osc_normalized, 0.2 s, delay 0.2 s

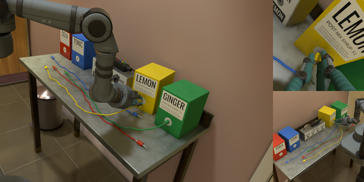R 604 -295 67, 87 15 -48, 47 8 88, 19. Camera -80 -893 605, 65 59 -47, 72 -68 15

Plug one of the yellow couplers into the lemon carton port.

[0.007, 0.028, 0.000, 0.005, -0.004, -0.045, 0.86]
